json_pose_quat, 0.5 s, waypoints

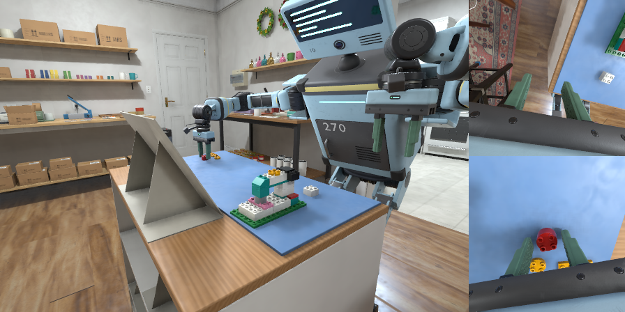R 449 -520 30, -1 -1 -100, 11 -99 1, 46. L 452 270 189, 0 0 -100, -3 -100 0, 49. Base. Camera 1020 448 304, -60 -76 -24, -78 62 -2
{"right": {"position": [0.449, -0.520, 0.030], "rotation": [0.005, 0.999, 0.054, -0.003], "gripper": 0.046}, "left": {"position": [0.452, 0.270, 0.189], "rotation": [0.000, -1.000, 0.015, 0.001], "gripper": 0.049}, "base": [0.000, 0.000, 0.000]}

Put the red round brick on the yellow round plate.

{"right": {"position": [0.449, -0.520, 0.034], "gripper": 0.000}, "left": {"rotation": [0.000, -1.000, 0.015, 0.002]}}
